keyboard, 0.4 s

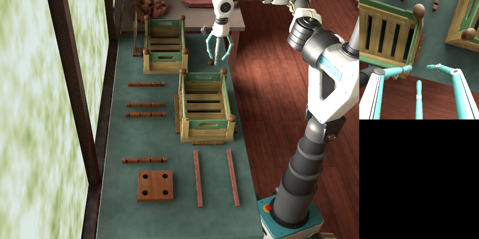R 205 1167 1577, 0 100 -1, 21 1 98, 47, tips 0 -30 200, 26 14 200, -26 15 200. Base. Camera 1328, 2 71 71, 100 -2 0

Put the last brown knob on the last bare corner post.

> a5 f36 w101
